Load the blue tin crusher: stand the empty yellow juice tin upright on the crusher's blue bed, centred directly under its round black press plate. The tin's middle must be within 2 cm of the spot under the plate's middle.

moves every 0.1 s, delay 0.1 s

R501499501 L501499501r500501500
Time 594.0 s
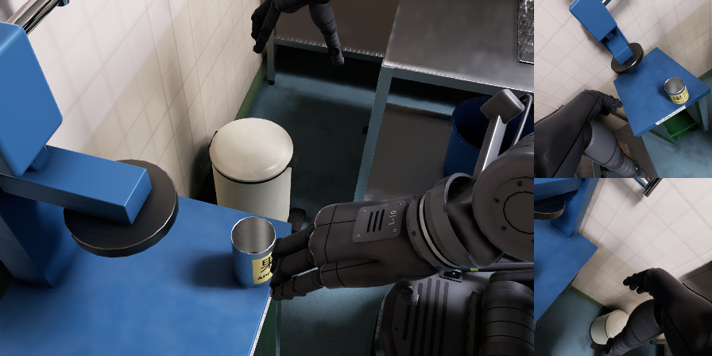C551 R512618405500600500404500529096t515488623i521606624m504606625r487607622l472604602e570586469 L520612310500600500596500471096t515512623i521394624m504394625r487393622l472396602e581606249

L500501503502499500500t500496501i500505501m500505500r500505500l500503502
L497505506506498499500
L493511510511497499500i500505501m500505500r500505500l500503502
L489516513516496498500t500494500i500504500m500505500r500505500l500504502
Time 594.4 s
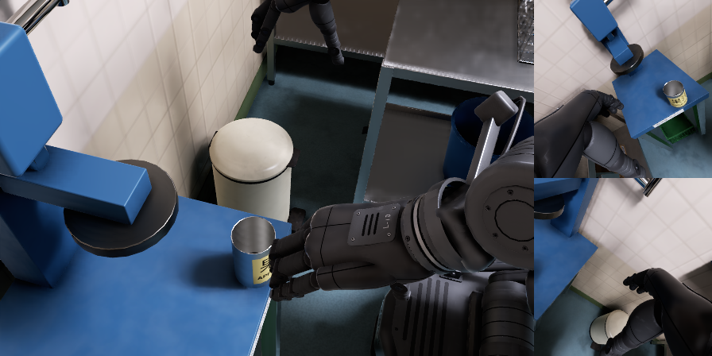C551 R512618405500600500404500529096t515488623i521606624m504606625r487607622l472604602e570586469 L519614312501600506596501473095t515508624i521399625m504398625r488398622l472398604e581608249

L487520516519495498500t500495501i500502500m500501500
L486521517520494498500t500485502i500507501m500503500
L486521517520494498500t500497500i500501500m500501500
L487520517519495498500t500490501i500505501m500504500
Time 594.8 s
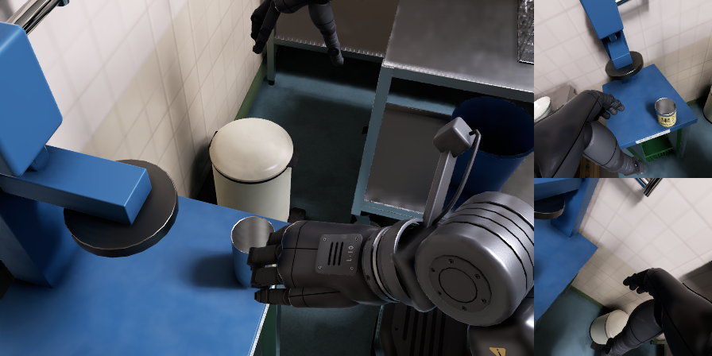C551 R512619405500600500404500529096t515488623i521606624m504606625r487607622l472604602e570586469 L513622319502595532598504481081t515499626i521404626m504401625r488402622l472402606e576624251

L487520517519495498500t500506499i500498499m500501500l500499500
L487521517519494498500l501500500
L487521516519494498500
L488521517519495499500l500501500
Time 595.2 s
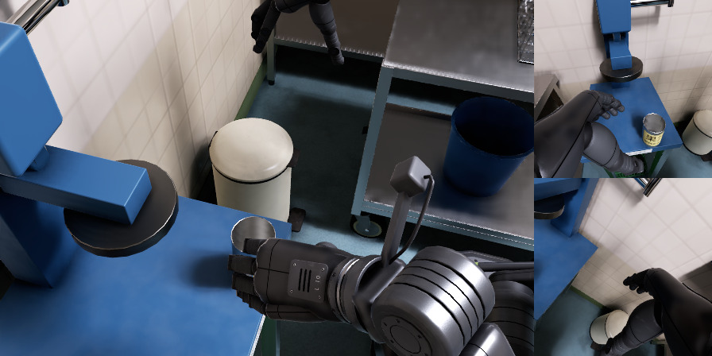C551 R512618405500600500404500529096t515488623i521606624m504606625r487607622l472604602e570586469 L507631327502582557599504490083t515501625i521404625m504403625r488402622l472402606e575642256

L487521517520495499500
L487522517519494498500
L487522518519494497500
L488522518519494498500
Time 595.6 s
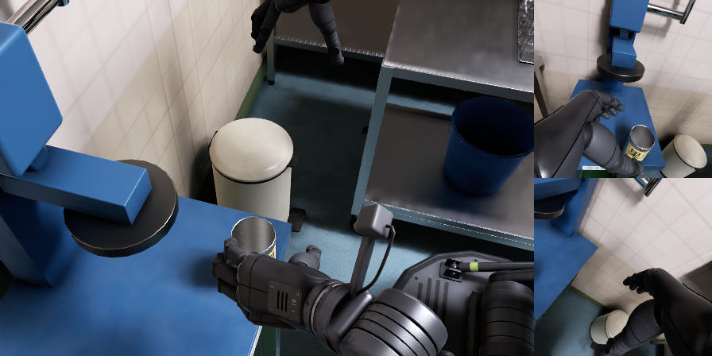C551 R512618405500600500404500529096t515488623i521606624m504606625r487607622l472604602e570586469 L501639334499563577600503499085t515503625i521403625m504403625r488402622l473406607e578660265

L489520516518495498500
L491517513515496499500
L495509509509497500500
L499504504
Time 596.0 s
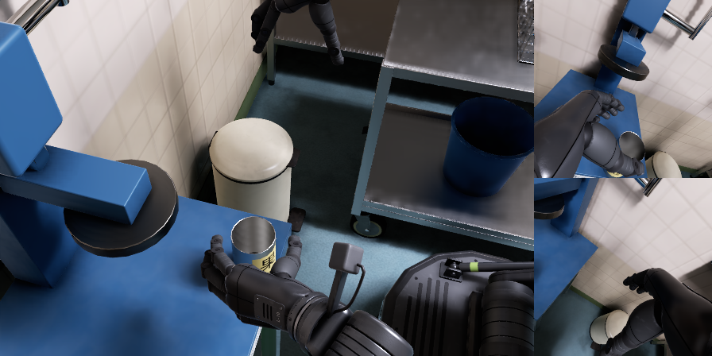C551 R512618405500600500404500529096t515488623i521606624m504606625r487607622l472604602e570586469 L497647341495544590600500505085t515503625i521403625m504403625r488402622l473406607e582673274

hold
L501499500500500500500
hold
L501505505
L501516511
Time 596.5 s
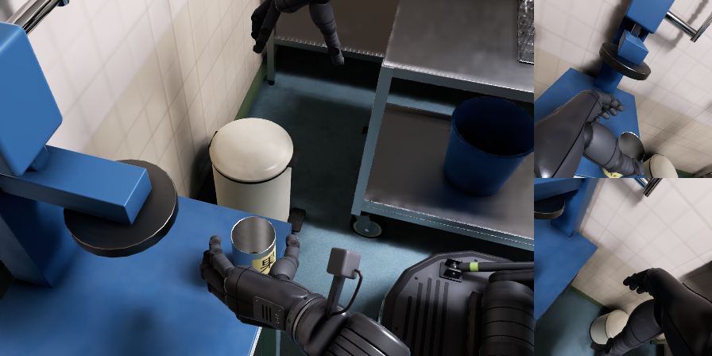C551 R512618405500600500404500529096t515488623i521606624m504606625r487607622l472604602e570586468 L496647341494542591600500506085t515503625i521403625m504403625r488402622l473406607e583675276

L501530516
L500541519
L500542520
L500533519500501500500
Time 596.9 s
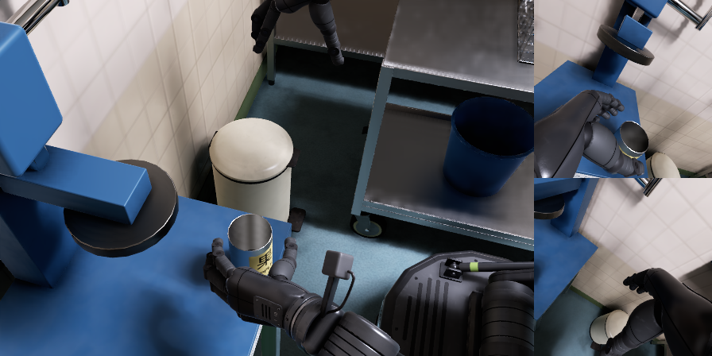C551 R512619405500600500404500529096t515488623i521606624m504606625r487607622l472604602e570586468 L496659347495542591600500506085t515503625i521403625m504403625r488402622l473406607e587679281

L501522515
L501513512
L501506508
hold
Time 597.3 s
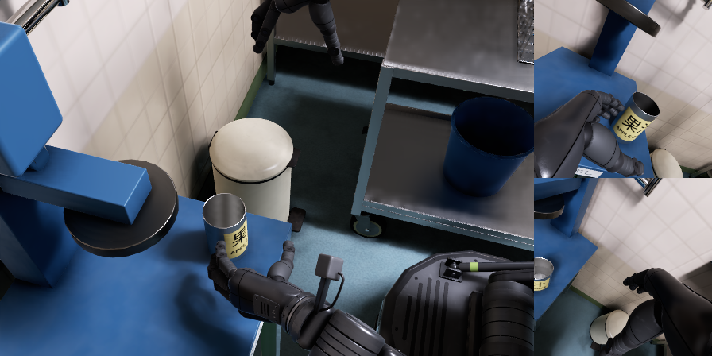C551 R512619405500600500404500529096t515488623i521606624m504606625r487607622l472604602e570586468 L496670353496542591600500505085t515503625i521403625m504403625r488402622l473406607e590683285

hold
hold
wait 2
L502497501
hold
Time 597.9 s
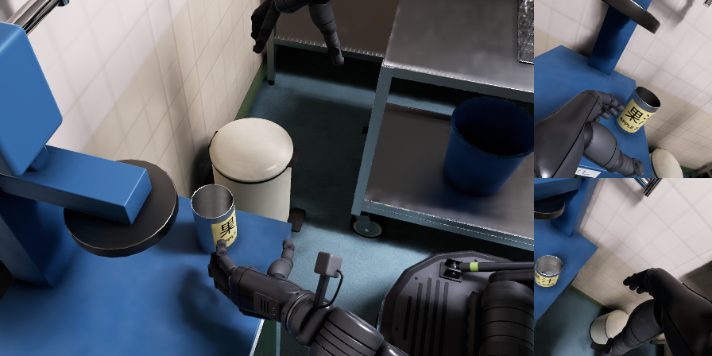C551 R512618405500600500404500529096t515488623i521606624m504606625r487607622l472604602e570586468 L496670354495542591600500505085t515503625i521403625m504403625r488402622l473406607e590683286

hold
L501499500
hold
L498499501
L488499504
L476499509
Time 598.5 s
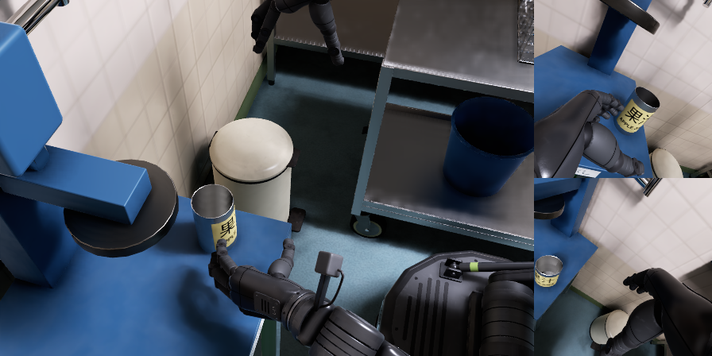C551 R512618405500600500404500529096t515488623i521606624m504606625r487607622l472604602e570586468 L496670354495542591600500505085t515503625i521403625m504403625r488402622l473406607e590683286

L466499517500499500500
L464499524
L474499528
L487498527
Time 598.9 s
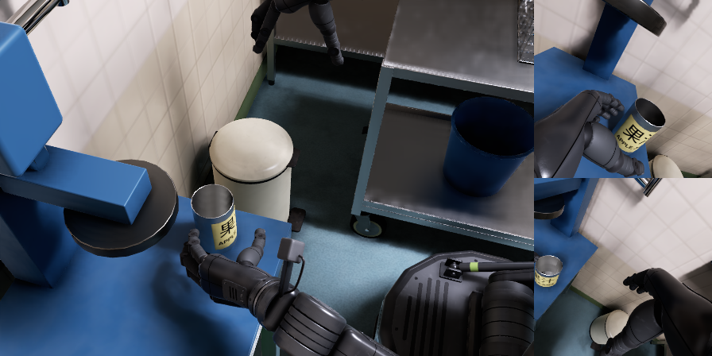C551 R512619405500600500404500529096t515488623i521606624m504606625r487607622l472604602e570586468 L483670360495542591600499506085t515503625i521403625m504403625r488402622l473406607e578683292

L497498521
L500498513
L501499507
hold
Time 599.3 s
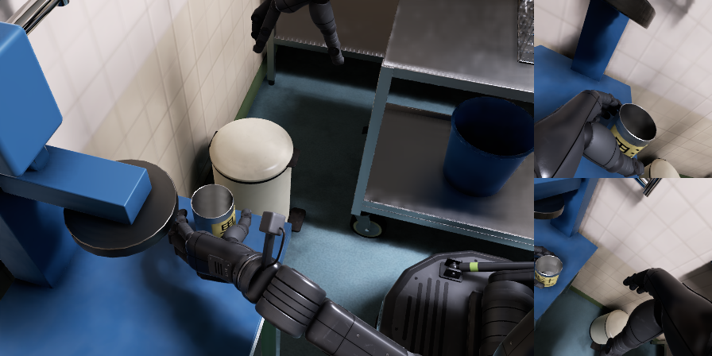C551 R512618405500600500404500529096t515488623i521606624m504606625r487607622l472604602e570586468 L480670368495542591600500506085t515503625i521403625m504403625r488402622l473406607e573683298

hold
Li500502500m500501500l500499500
Lt500495500i500508500m500506500r500506500l500506502
Lt500490500i500513500m500512500r500512500
Lt500490500i500512500m500512500r500512500l500508502
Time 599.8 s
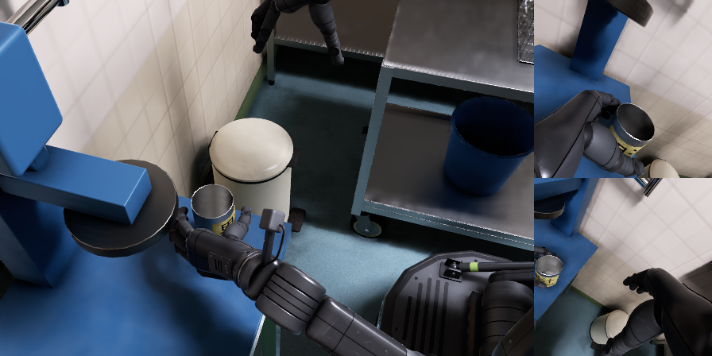C551 R512618405500600500404500529096t515488623i521606624m504606625r487607622l472604602e570586468 L479670369495542591600500506082t515502625i521406625m504404625r488403622l473406608e573683299

Lt500490499i500506500m500505500r500505500l500505500
Lt500497499i500503500m500504500r500505500l500503500
Lt500501500m500501500r500507500l500504500
Lt500497500i500505500m500503499l500504500
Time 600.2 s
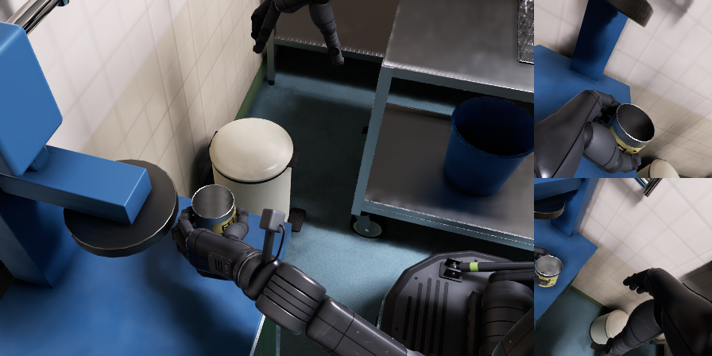C551 R512619405500600500404500529096t515488623i521606624m504606625r487607622l472604602e570586468 L479670369495542591600500506062t515492624i521416625m504414625r488414622l473415609e573683299

Lt500495501m500501500
L501496501t500491500i500505500m500503500r500501500l500503500
L501493501l500502500
L501490501
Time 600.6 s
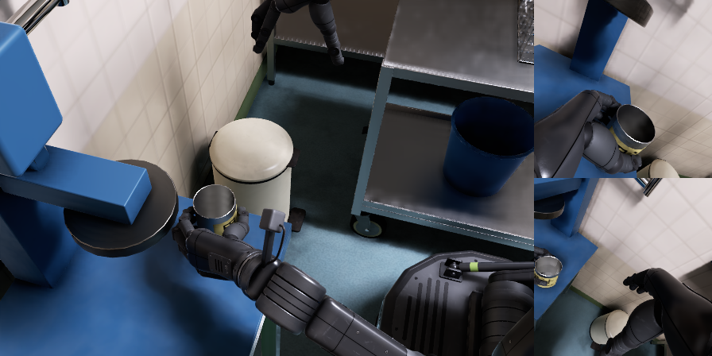C551 R512619405500600500404500529096t515488623i521606624m504606625r487607622l472604602e570586468 L479670369495542591600500506062t515494625i521418625m504416625r487419622l473419609e573683299

L501490500
L501492500t500493500i500505500
hold
hold
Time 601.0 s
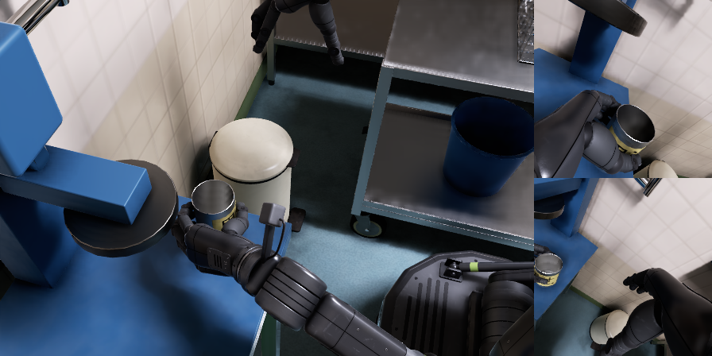C551 R512618405500600500404500529096t515488623i521606624m504606625r487607622l472604602e570586468 L479667369495542591600500506061t515493624i521418625m504417625r487418622l473421609e571683299

L500498499
L492498493
L483498484
L473498476
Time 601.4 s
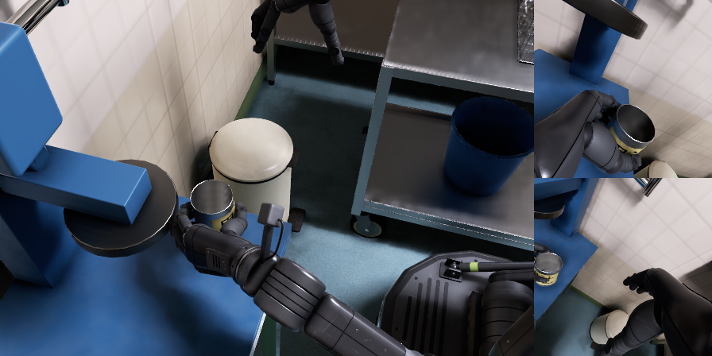C551 R512618405500600500404500529096t515488623i521606624m504606625r487607622l472604602e570586468 L478667368495542591600500506061t515493624i521418625m504417625r487418622l473421609e571682298

L468498470
L464498467
L465500467
L471501473
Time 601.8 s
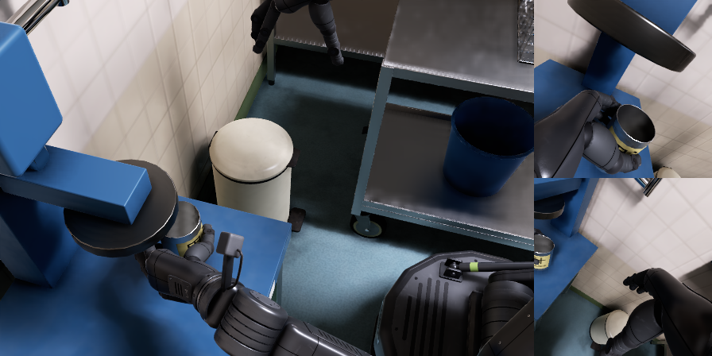C551 R512619405500600500404500529096t515488623i521606624m504606625r487607622l472604602e570586468 L465666356495542591600499506061t515493624i521418625m504417625r487418622l473421609e563676295

L479503480
L486505487
L492506493
L497505497
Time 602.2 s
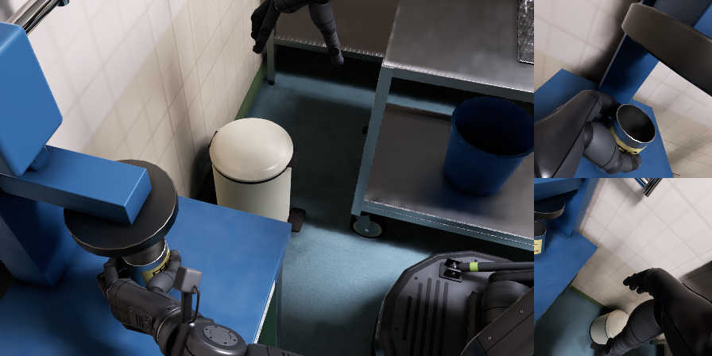C551 R512619405500600500404500529096t515488623i521606624m504606625r487607622l472604602e570586469 L455668347495542591600500506061t515493624i521418625m504417625r487418622l473421609e557671296

L500503499499499500500
L501501500
L501499501
hold
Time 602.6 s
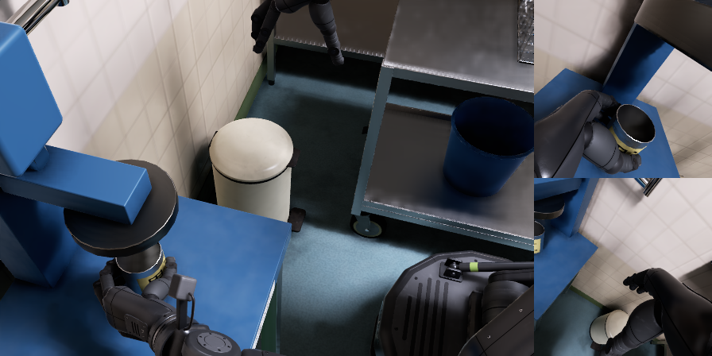C551 R512618405500600500404500529096t515488623i521606624m504606625r487607622l472604602e570586469 L454670346494542590600500507061t515493624i521418625m504417625r487418622l473421609e557671296

hold
Lt499496500i500502500m500501500r500501500
Lt499500500i499500500m500500501r500500501
Lt500501500i500499500m500499500r500499500l500499500
Lt500502500i500498500m500498500r500498500l500498500
Lt500502500i500497500m500497499r500497499l500497500
Lt500503500i500497500m500497500r500497500l500496500
Lt500507500i500490500m500491500r500489500l500488498
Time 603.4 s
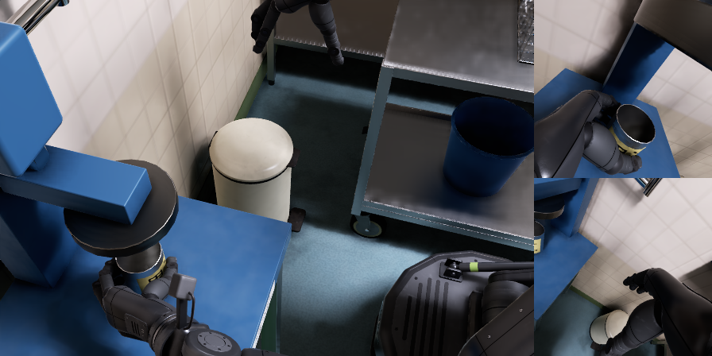C551 R512619405500600500404500529096t515488623i521606624m504606625r487607622l472604602e570586468 L454670346494543590600500507066t515496624i521415625m504414625r487416622l473418609e557671296

Lt500508500i500488500m500489500r500487500l500485497
Lt500505500
Ll500494498
hold
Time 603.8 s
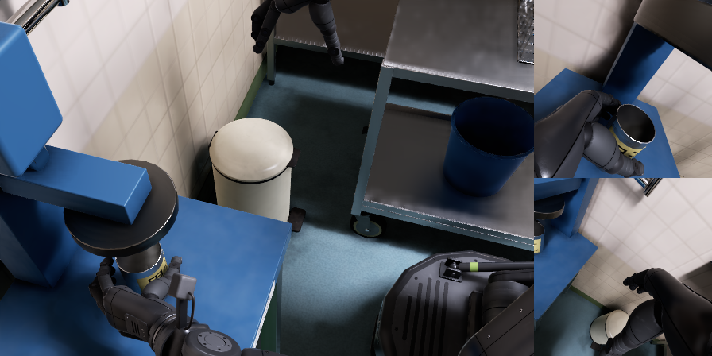C551 R512618405500600500404500529096t515488623i521606624m504606625r487607622l472604602e570586468 L454670346494543590600500507085t515503624i521403626m504403625r487403622l472403606e557671296

hold
L501498496
L502498488
L503497474
L504496460
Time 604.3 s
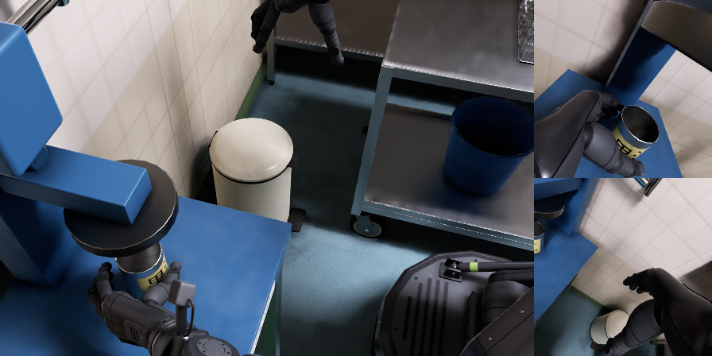C551 R512619405500600500404500529096t515488623i521606624m504606625r487607622l472604602e570586468 L454670343494543590600500507085t515503624i521403625m504403625r487402622l472402606e557671295

L504493450
L504491448
L504489455
L503488465
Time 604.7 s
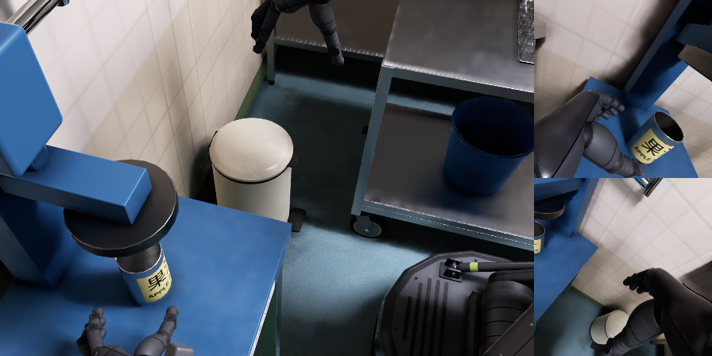C551 R512618405500600500404500529096t515488623i521606624m504606625r487607622l472604602e570586468 L455668323494543590600500507085t515503624i521403625m504403625r487402622l472402606e558668287

L503491478
L502494491
hold
hold
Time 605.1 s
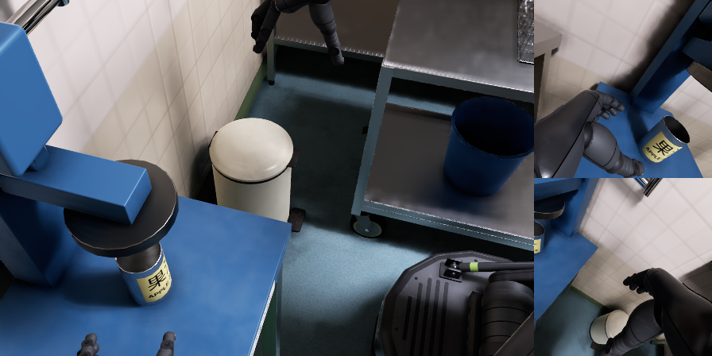C551 R512618405500600500404500529096t515488623i521606624m504606625r487607622l472604602e570586469 L456665315494542590600500507085t515503624i521403625m504403625r487402622l472402606e558664283

L501499501
hold
hold
hold
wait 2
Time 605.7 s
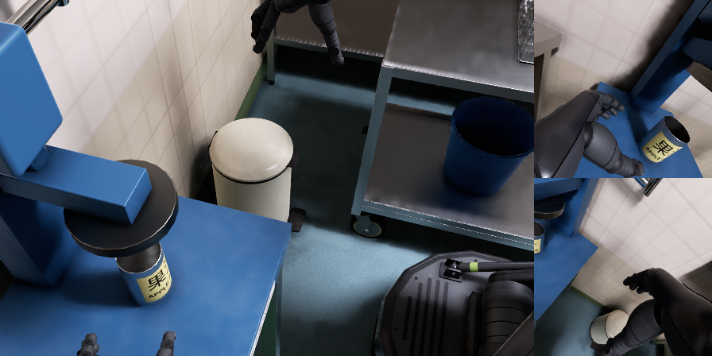C551 R512618405500600500404500529096t515488623i521606624m504606625r487607622l472604602e570586469 L456665315494543590600500507085t515503624i521403625m504403625r487402622l472402606e558664283

hold
hold
hold
hold
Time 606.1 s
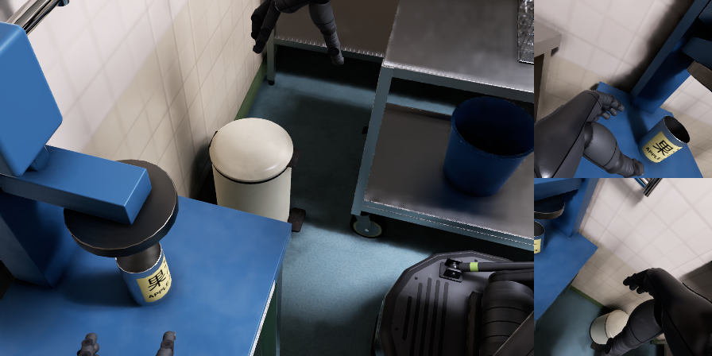C551 R512618405500600500404500529096t515488623i521606624m504606625r487607622l472604602e570586469 L456665315494543590600500507085t515503624i521403625m504403625r487402622l472402606e558664283

hold
hold
hold
hold
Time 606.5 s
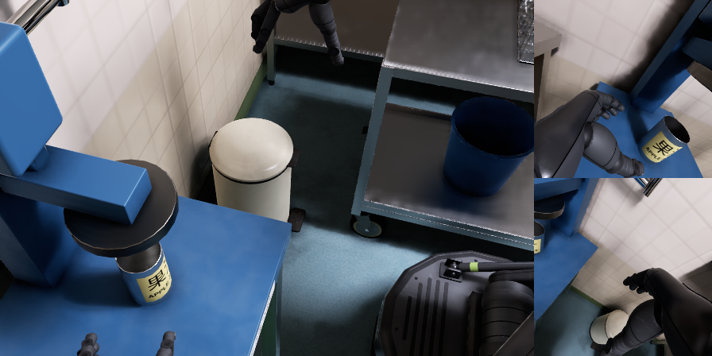C551 R512618405500600500404500529096t515488623i521606624m504606625r487607622l472604602e570586469 L456665315494543590600500507085t515503624i521403625m504403625r487402622l472402606e558664283

done
